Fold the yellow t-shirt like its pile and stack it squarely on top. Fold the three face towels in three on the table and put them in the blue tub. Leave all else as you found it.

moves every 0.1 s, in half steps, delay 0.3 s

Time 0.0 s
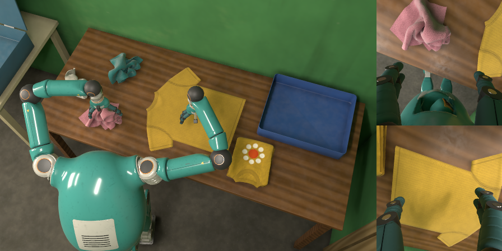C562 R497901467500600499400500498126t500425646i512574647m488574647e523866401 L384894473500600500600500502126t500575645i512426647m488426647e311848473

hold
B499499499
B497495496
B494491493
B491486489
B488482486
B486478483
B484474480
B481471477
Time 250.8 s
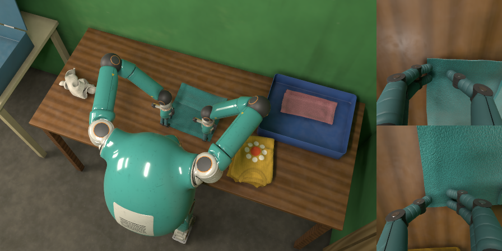C562 R511939463500600500537500593026t500478645i512521646m488521646e561829443 L458938487500600500541500591026t500522645i512480646m488480646e403833503

R503504503t500516493i500486495m500486495 L502506509t500484492i500514495m500515495
R504502505t500511496i500489497m500490497 L500504506t500488495i500511497m500512496
R504502505m500490497 L500504506
R504504505t500510496i500489496m500489496 L501504507
R504506505t500510496i500489496m500488496 L501504507t500488495i500512496m500509497
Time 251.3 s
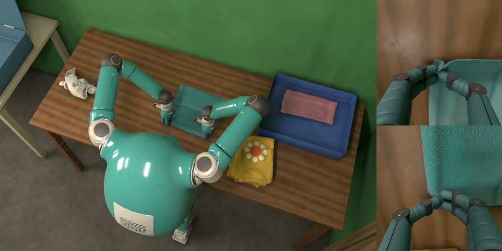C562 R512939464500600500537500593000t500495639i512510643m488510643e561828443 L458938488500600500541500591000t500507640i512490643m488490643e403834503

R504506505t500510496 L500504506t500488494i500513495
R504506505t500510496i500490496 L500504506t500488494i500514495m500507498
Rt500511495i500489495m500486494 L501504507t500487494
Rm500486494 Li500515495m500508497
L500506506t500487493
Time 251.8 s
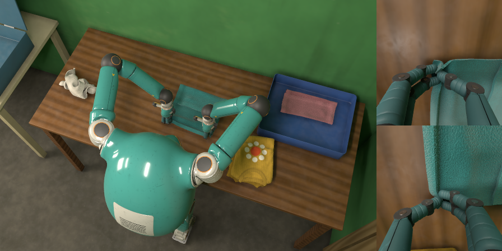C562 R512939466500600500537500593000t500496639i512507644m488510644e561828443 L459938489500600500541500591000t500505641i512489644m488496642e403834503

Rt500511495 Lt500487493i500516494m500509496
Lt500486492
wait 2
Rm500485494
hold
Ri500488495
Rt500512495
hold
R500506497t500512494 L496504498
R498504491t500513493i500487494m500484493 L492502488500498500500
R496500483 L490500479500496500500i500516493e502492499
R493498480 L489496475500496500500
R495498478 L489494472500496500500i500517493
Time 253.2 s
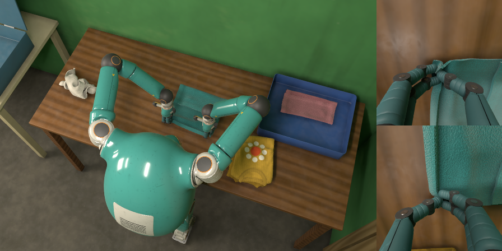C562 R512939466500600500537500593000t500497640i512507644m488510645e561828443 L459938489500600500541500591000t500504641i512489645m488497642e403834503

R493496480500498500500 L489494475500496500500
R495490485 L494488484498496501500
R500480500t500513493 L499480498t500485492
R503474510 L502474509
R505472512 L505474512
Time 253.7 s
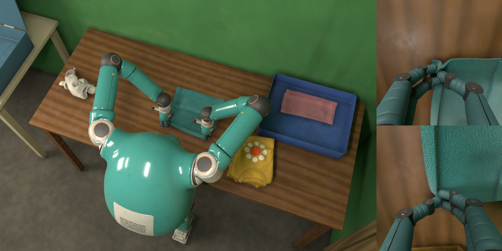C562 R510938461500600500537500593000t500497641i512507645m488509645e561827443 L457937483501600500537500593000t500505642i512490645m488500641e403832503

R506470516497500500500 L506470516498500501500m500506498
R508464522493500501500i500487494m500484493 L508464525497500503500t500485491
R509460529491500502500 L510460531493500504500m500507497
R510460531490500503500t500514493e502480490 L510460531490500503500e493482495
R513464536490500503500m500483492e499488496 L513466536490500503500t500484491i500518492
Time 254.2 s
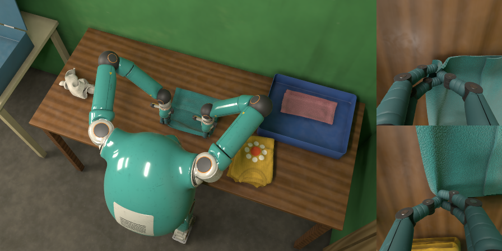C562 R511931463500600499537501593000t500497641i512506644m488509645e562823440 L458930485500600499537501593000t500504642i512490645m488500642e401828502

R515474545488500505500i500487494e495500504 L516474544488500505500
R517482551484500506500t500514492m500482492e496514511 L519482550484500506500
R517482554484500506500t500515492 L521484553484500506500
R517492551484500506500 L518494553484500506500
R517502554487500506500 L518502553485500505500
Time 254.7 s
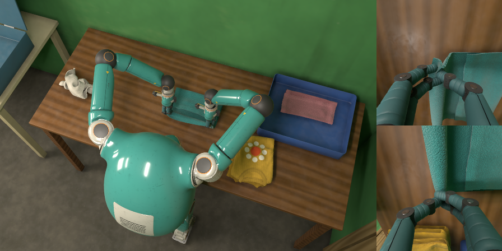C562 R515921473497599490537510592000t500497641i512499642m488509646e562819439 L461920494497600491536510593000t500504642i512490645m488500642e399824501

R518518553484500506500t500515491i500492496m500481491 L518518553485500505500
R520522554484500506500 L521522553487500506500
R516522550488500505500 L519524547487500506500
R513526536490500503500 L514526535490500503500
R511528528491500502500 L509528529491500502500
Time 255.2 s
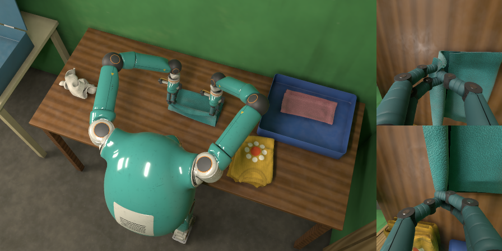C562 R519921486491597475536526590000t500498642i512500642m488510646e559828445 L466919508492597476536525590000t500504642i512489646m488500642e406833503

R509530526491500502500 L509530526493500504500
R509530526491500502500 L509530526493500504500
R509530526491500502500 L509530526493500504500
R507522520494500502500 L507522520494500502500
R503512510 L505512509i500519492
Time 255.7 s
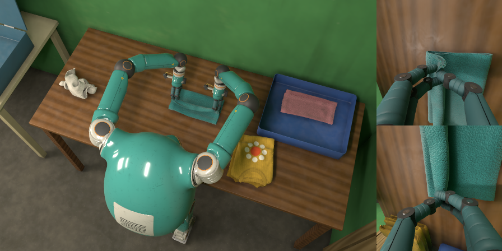C562 R523927496488593466534537586000t500498642i512499642m488509646e551840453 L469926517488593466534536587000t500504642i512489646m488500642e417845502

hold
hold
Lm500507497
R500500503
R503500510
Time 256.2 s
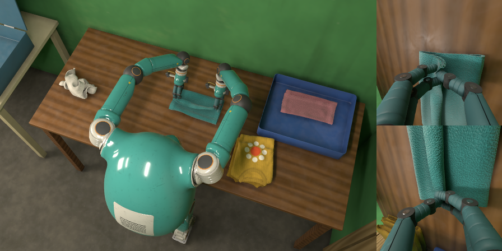C562 R524932500486591461534541585000t500498642i512499642m488509646e546848456 L471931522487591462534540585000t500504642i512489646m488500642e424852500

R504500517501498502500 L500500503t500484491m500508496
R505502522501496502500 L500502503
R505502522
R505502522500498500500 L498502501
R504502520501496502500 L500502503m500507496
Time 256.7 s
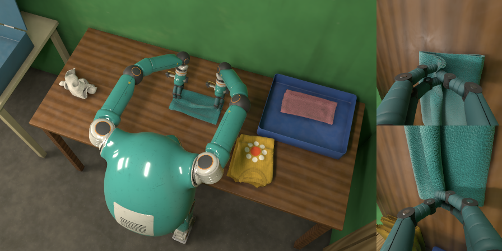C562 R525932502486591462533541585000t500498642i512499642m488509646e544849457 L471931522487592462534540585000t500504642i512490646m488500642e424852500

R505502515504498499500t500508496i500498499m500487495 L502502506504500499500t500491495i500513495m500501499
R505502512506500498500t500495501i500509502m500498498 L504500507506500498500t500504501i500503499m500491503
R503500510509500498500t500487503i500515504m500505500 L503498510507500496500t500512503i500496500m500486504
R502502509510500497500i500512503m500504500 L502502512510500497500t500512503m500487504
R503500510513500494500t500478503i500517503m500514500 L503502513515500495500t500520502i500487500m500484502
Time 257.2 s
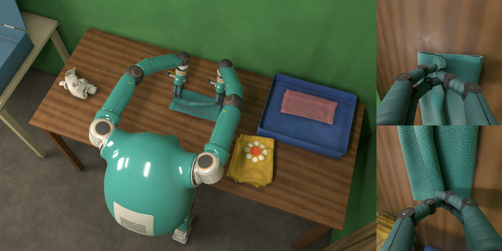C562 R526933507487592462531540586000t500498642i512500643m488509646e538853459 L471931522487592463534539585000t500504642i512489646m488500642e425852500

R505500512516500494500t500487501m500511500e519470492 L506500513516500494500t500512501i500490500
R506500513519500494500t500493500m500508500 L505500515518500493500t500507500
R506498513519500494500t500499500i500504500 L506498513518500493500t500501500
R505502512518500493500 L505500515518500493500t500499500
R502498512516500494500 L506500513516500494500
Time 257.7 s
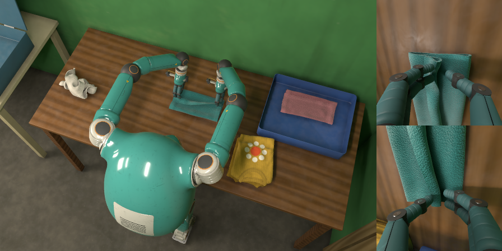C562 R527933510491596472532529590024t500478645i512518646m488519646e542849458 L472931526490596473535528589024t500523645i512480646m488482646e421849501

R502500506 L502500509
hold
hold
hold
R501490502506506498500 L502498506506500498500
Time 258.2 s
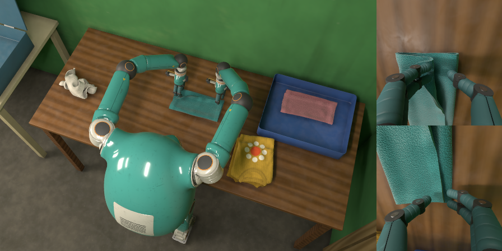C562 R528933514495599486533514593028t500476645i512522647m488522646e546843456 L473931529495599487536514592028t500523645i512478646m488479646e418845502

R501482502510510497500 L506496513510500497500
R503476500512512495500 L507494518512500495500
R502480499510512494500 L507496518512500495500
R501478502512514495500 L506496519512500495500
R502480499510514497500 L504494517512502495500
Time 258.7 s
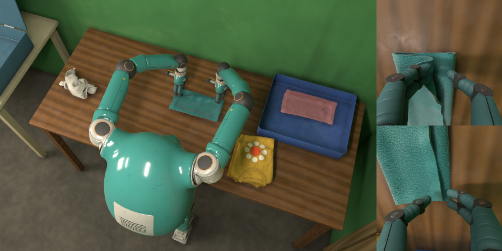C562 R529931514496599490537510592028t500476645i512522647m488522646e548840455 L474931531497599490536510593028t500523645i512478646m488479646e417844502

R500480494506520498500 L503482513506512498500
R499482493502528499500 L502466512503524500500
R499482493500532500500 L501458510500530500500
R499486490500534500500t500496500i500505500m500505500 L500462506500532500500t500505500i500496500m500495500
R500490487498534501500t500494500i500506500m500506500 L496476498502534499500t500506500i500494500m500493500e489480499
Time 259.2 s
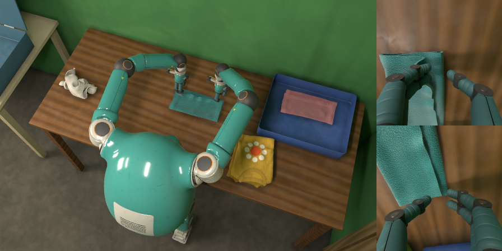C562 R529925514500600499550501587028t500476645i512522647m488522646e551832451 L475929536500600500540500592028t500523645i512478646m488479646e416841502

R500496487498534504500t500495500 L492490491502536496500m500494500e480484501
R498500488500534506500 L490500485500538494500
R500502487498534504500 L489504483500538494500
R500500487498536504500e503486495 L490500485502538496500
R500500487498536504500 L490498485502538496500
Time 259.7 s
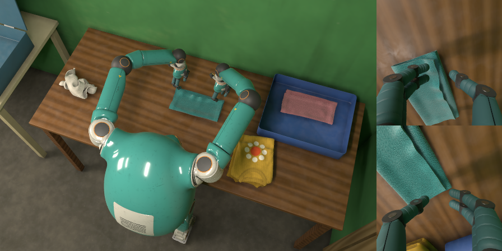C562 R529922511499600499574502567038t500472645i512527647m488527646e553828449 L475921536502600501566498575038t500528646i512473646m488473646e413836502

R498500488500534506500 L491500484502540496500
R498500486500534506500 L490500485502540496500
R500500487498534504500 L490500485500538494500
R500500487498534504500 L490500485500538494500
R498500488500536506500 L490500485502538496500
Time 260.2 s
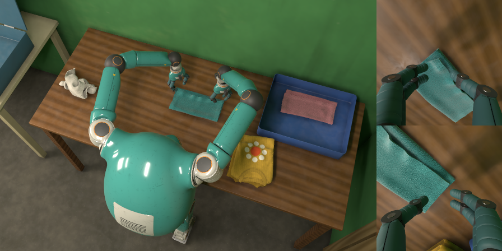C562 R528922508494600500592506540040t500471645i512528647m488528646e554826448 L472921532506600501588494547040t500529646i512472646m488472646e406836503

R497500487500536506500 L490500485502538496500
R498500486498534504500 L490500485500538494500
R498500486497534505500 L490502485500538494500
R500500487498536504500e503486492 L490500485502538496500
R500500487498536504500e501482492 L490500485500540497500
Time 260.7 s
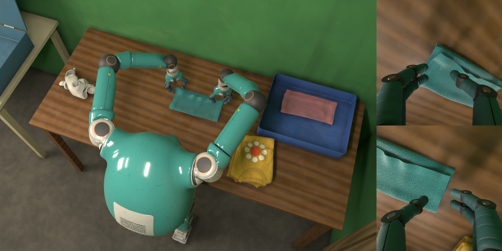C562 R528922504490599502599510508040t500471645i512528647m488528646e557823445 L469921528511599500599490512040t500529646i512472646m488472646e399836504

R500500487500534506500 L490500485502538496500
R498500488500532506500 L491502487502536496500
R499500493500520503500 L495500491500522497500
L497500497499508498500
L500500500
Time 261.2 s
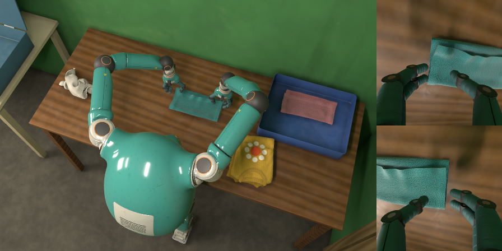C562 R528922501486599504596514475040t500471645i512528647m488528646e558820442 L467921523514599496596486477040t500529646i512472646m488472646e394837504

hold
hold
hold
R496526501 L499524498
R491550502 L499550496e510518502
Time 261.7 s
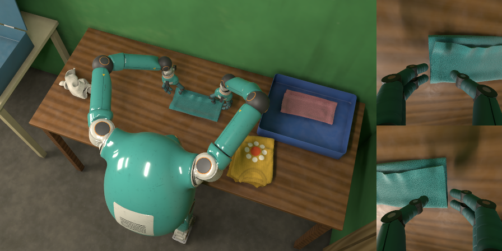C562 R527922500485599505593516467040t500471645i512528647m488528646e559819442 L466921522515599495593484467040t500529646i512472646m488472646e392838504

R488562505 L499562496
R490554506 L502552496
R493542501 L499542496
R497528500 L500528497
R501522502 L500522500
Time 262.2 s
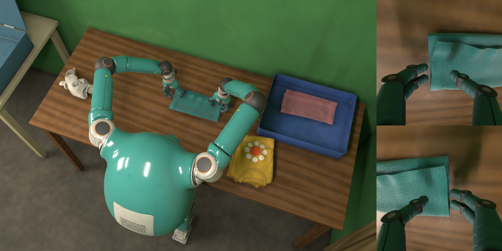C562 R526932501485599505593516467040t500471645i512528647m488528646e557824445 L466931522515599495593484467040t500529646i512472646m488472646e394841504

R500520500 L500520500
R500512500 L500512500
R500506500
Li500500501m500500501
hold
